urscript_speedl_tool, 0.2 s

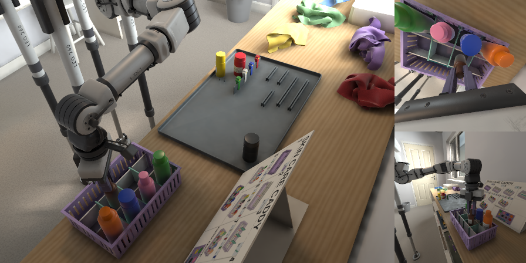R -243 642 448, 0 100 0, 0 0 -100, 17. Base. Camera 1554, -3 73 69, 100 5 0

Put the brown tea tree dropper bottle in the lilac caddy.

speedl(in_tool([0.002, -0.002, 0.109, 0.00, 0.00, 0.00]), a=5)
rq_move(255)
set_base([0.000, 0.000, 0.00])
